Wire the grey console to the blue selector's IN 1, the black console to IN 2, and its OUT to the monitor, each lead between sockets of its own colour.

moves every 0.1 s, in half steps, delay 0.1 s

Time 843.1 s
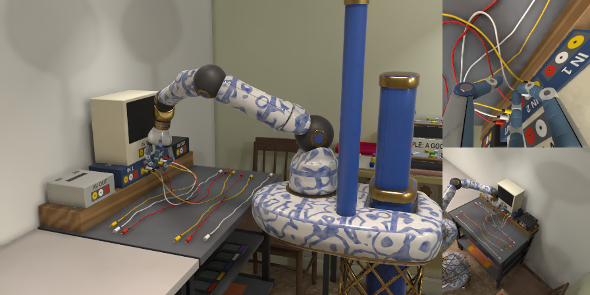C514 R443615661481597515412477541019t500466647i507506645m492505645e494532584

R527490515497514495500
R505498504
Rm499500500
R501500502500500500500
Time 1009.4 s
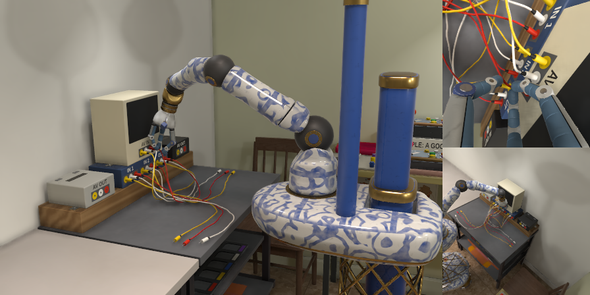C514 R439604674471595505415471544016t500466647i507497644m493499644e500529602

R504500499i490500495m512498493
Ri489501495m512497493
hold
Ri489501496
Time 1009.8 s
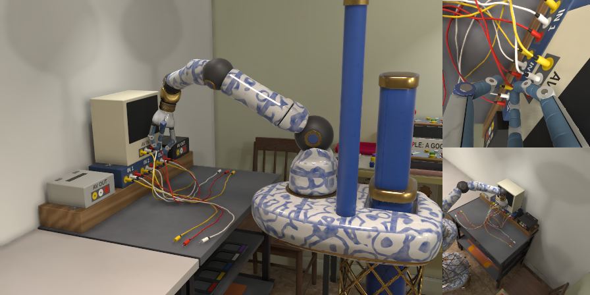C514 R440605674472596504414473544016t500466647i507499644m493500644e500530603

Ri507504502m493504502
Ri508504502m492504502
Ri507503500m493504501
Ri505503501m496503501
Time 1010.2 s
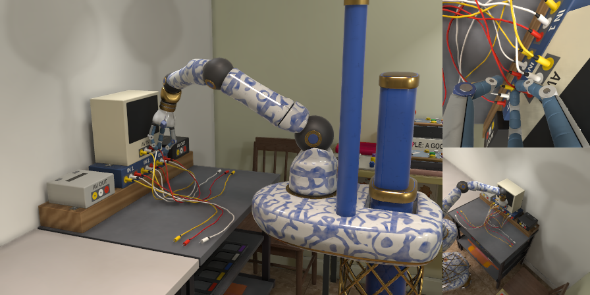C514 R440604674472596504414473544024t500466647i513502645m487504645e500530603

Ri499503501m501502501
Ri497503501m503501501
Ri497502501
hold
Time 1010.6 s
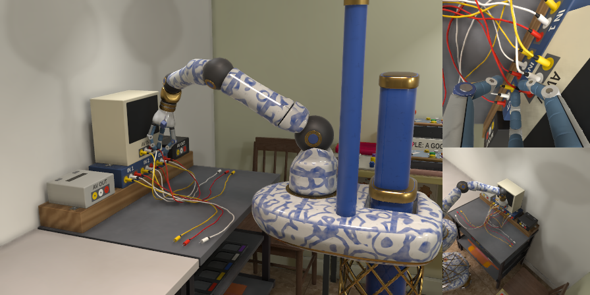C514 R440604674472596504414473544024t500466647i511505646m488506646e500530603

Ri499500500
Ri499500500
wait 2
R514480493i499501500
R526460482499498498500i498501500
R530458455499488496500i499500500
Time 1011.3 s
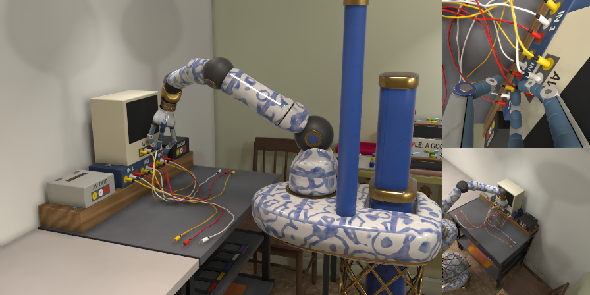C514 R442602673472596504414473544022t500466647i510506646m489505646e502526601

R527466430498478494500
R522474419499472491500
R518482420498468487500e513472452
R514488422497466485500e508482458
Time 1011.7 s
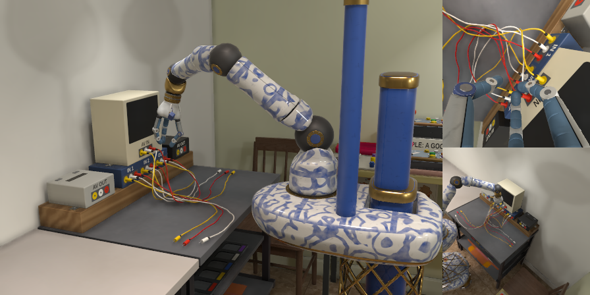C514 R448595658477597499407478528022t500466647i510506646m489505646e506517590

R511492424497466485500e508484463
R512496426499466484500e508488465
R513498430500466483500e508490465
R514500432501466484500e508490465
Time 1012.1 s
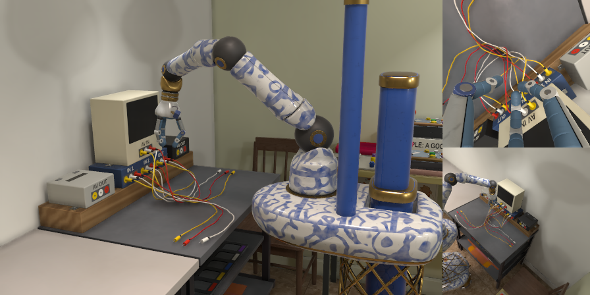C514 R451593641489599494401489503022t500466647i510506646m489505646e508513582

R512500433501468484500e509490464
R513502435501468484500e509492464
R513502435503466486500e510492462
R515504434504468488500
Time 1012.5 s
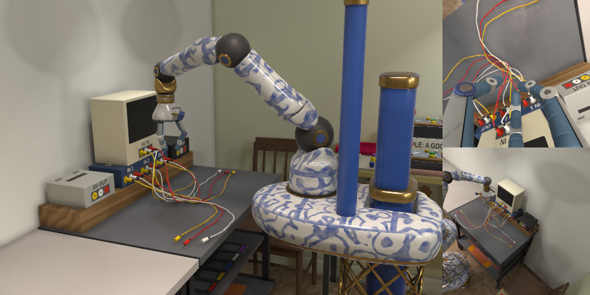C514 R455594627501600495402500478022t500466647i510506646m489505646e511511573

R515504434505468487500
R513506435505466487500
R515508434506466488500
R516508435508468490500
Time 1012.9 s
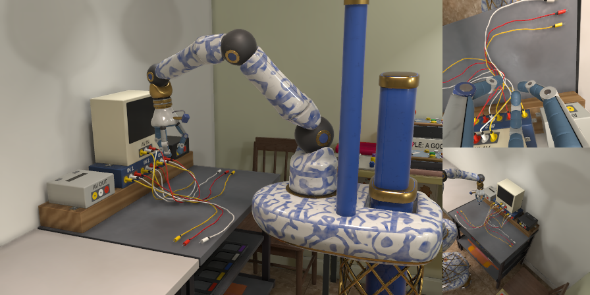C514 R458595612511599501412510454022t500466647i510506646m489505646e515508565

R517508433506468491500
R518512431504466495500
R519516429503464498500e534486465
R519520429502464499500e533488467
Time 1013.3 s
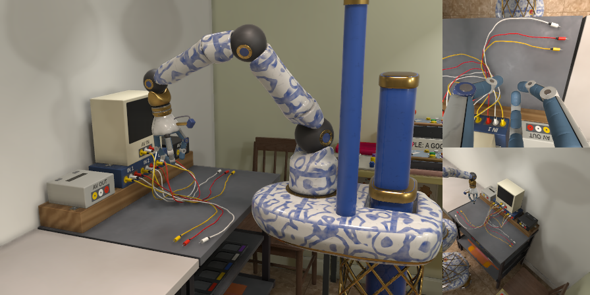C514 R462597597514599509427517433022t500466647i510506646m489505646e523505557

R516526428500466500500
R514532429501464502500
R513542430501464502500
R507554437501466502500
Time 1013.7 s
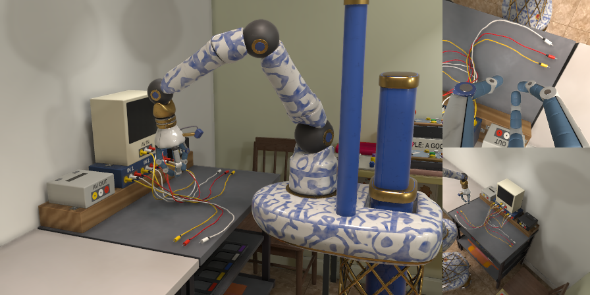C514 R466604581510598514449517416022t500466647i510506646m489505646e528504551

R499566445501466502500
R495574457500468500500e479526473
R491576470498472501500e471530476
R492568478498482501500e472530480
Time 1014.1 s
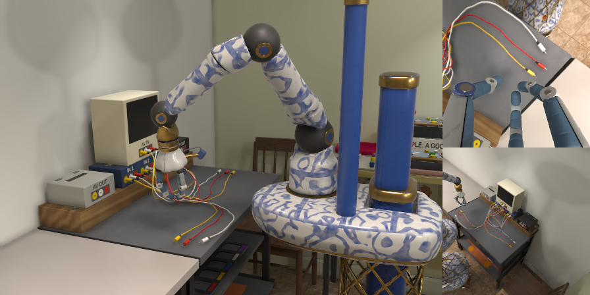C514 R465619570506598517471518406022t500466647i510506646m489505646e524509546

R493558483
R493544486499498503500
R496532491
R499518496
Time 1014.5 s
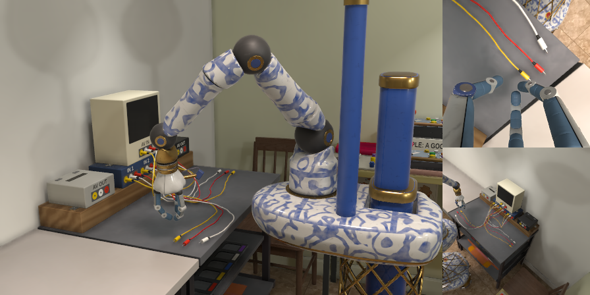C514 R464631566504598517477517404022t500466647i510506646m489505646e519514543

R499506498500500500500
hold
R500498500
hold
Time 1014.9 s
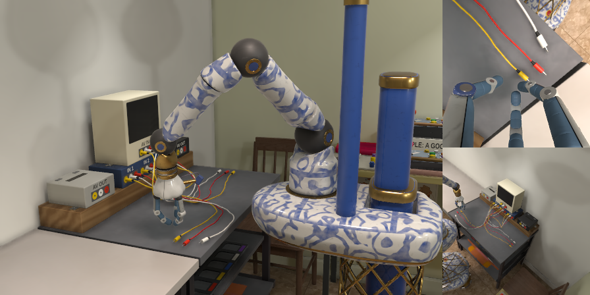C514 R464633566504598517477517404022t500466647i510506646m489505646e519515542

hold
R507512507500506500500
R516526513500512500500
R517532515500512500500
R517536515500512500500
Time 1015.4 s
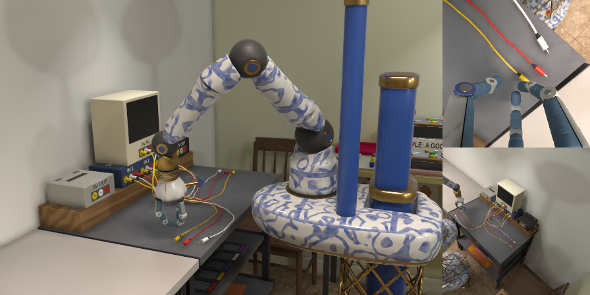C514 R466636568505598517471517406022t500466647i510506646m489505646e517516543

R512534511
R503528505
R502524503
R501518502
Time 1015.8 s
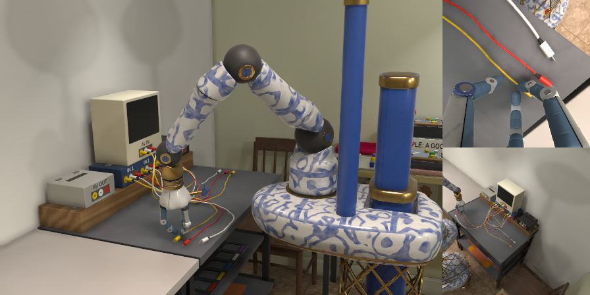C514 R468644569506598517468518407022t500466647i510506646m489505646e513520543

Ri501500500
R500504500i501501501
Ri502503502m501501501
R500502500i502504502m501502502
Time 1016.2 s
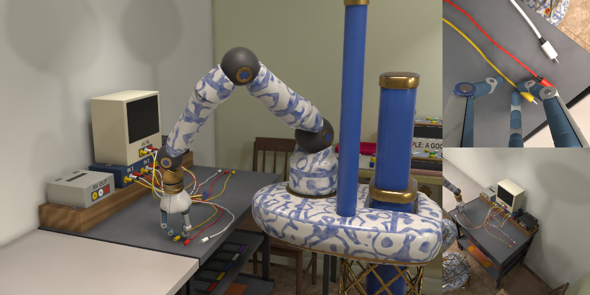C514 R468645570506598516468517407021t500466647i510504646m490505646e513520543

Ri503505503m501503502
Ri503506503m501503502
Ri502506503m500504502
Ri502507502m499505501
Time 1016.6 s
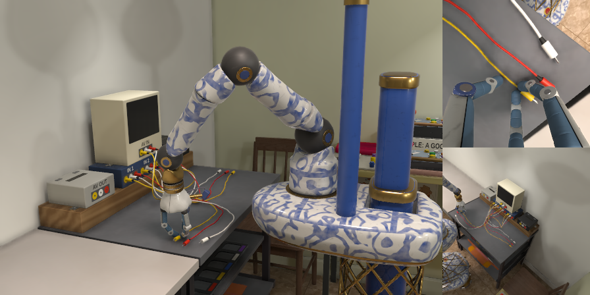C514 R468645570505598516467517407022t500466647i511506647m491505647e513520543

R502504499m498505500
Ri501506501m497505500
Ri502505500m496504499
Ri502504500m496502499
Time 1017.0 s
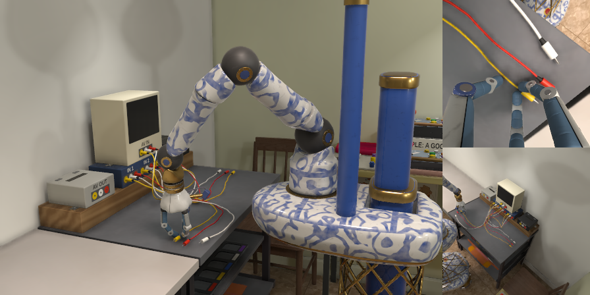C514 R468645570506598516468517407023t500466647i510507647m489508646e513520543

R499502498i503503501m497499500
Ri503501501m499496501
Ri503499502m503494501
Ri502497502m505493500
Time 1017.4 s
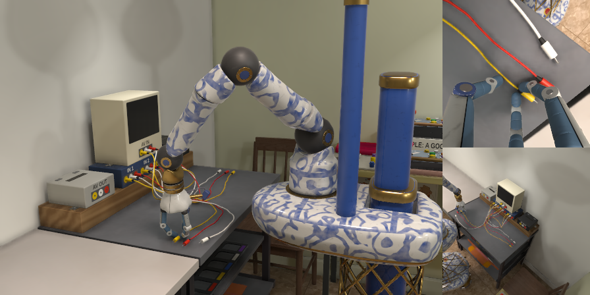C514 R468645569506598516468517407024t500466647i511507646m488506646e513520543

Ri499495501m506495500
Ri501499501m514494492
Ri489494493m513495492
Ri487493492m515496491
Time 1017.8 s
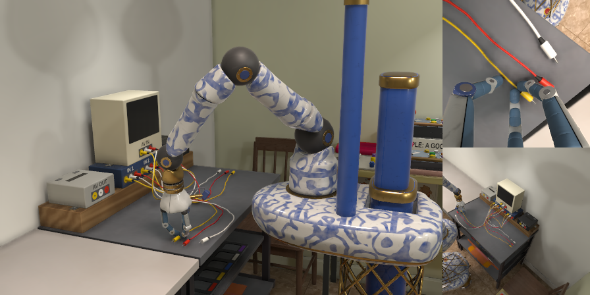C514 R468645569506598516468517407017t500466647i510504647m496499643e513520543

Rm515498490
Rm517501491
Ri488496494m516502491
hold
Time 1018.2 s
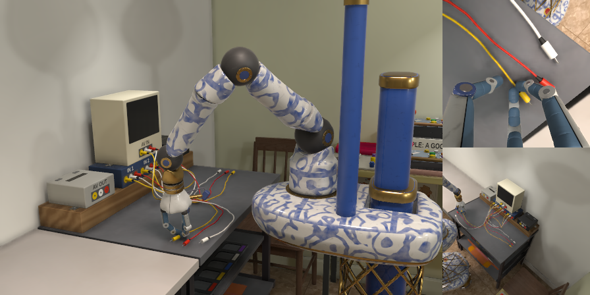C514 R468645569506598516468517407016t500466647i509502645m497497643e513520543

hold
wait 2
Ri503502500m488506505
Ri504502500m487507507
Ri506503500m486508507
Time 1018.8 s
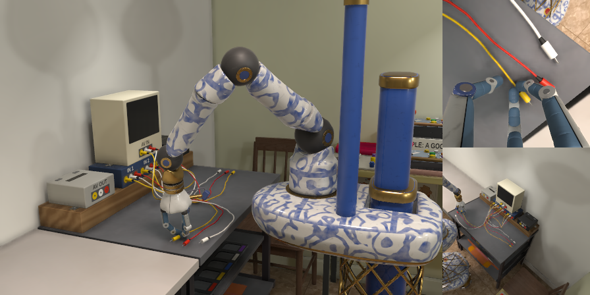C514 R468645569506598516468517407017t500466647i510503645m494499644e513520543

Ri503501500m488507505
Ri499500500m491506503
hold
Ri498499500m494505502
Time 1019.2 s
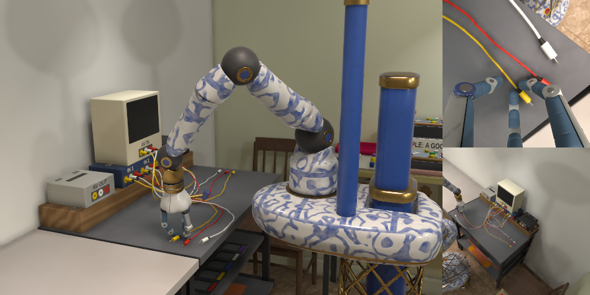C514 R468645569506598516468517407025t500466647i513504645m486502647e513520543

Rm497504502
Ri499499500m500503501
Rm503502501
Rm505501500
Rm506500500
Ri490497496m504504499
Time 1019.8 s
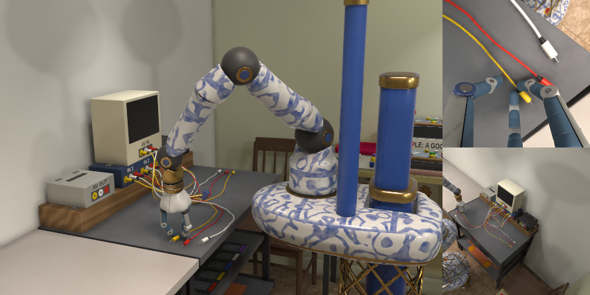C514 R468645570506598517468517407022t500466647i511503645m489503647e513520543

Ri486495492m508500497
Ri486495492m514495492
Ri486496491m515496492
Ri485498491
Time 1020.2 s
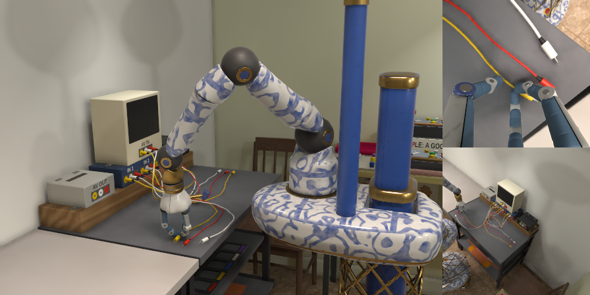C514 R468645569506598516468517407016t500466647i506500643m492502646e513520543

Rm513499493
hold
Ri484499491
hold
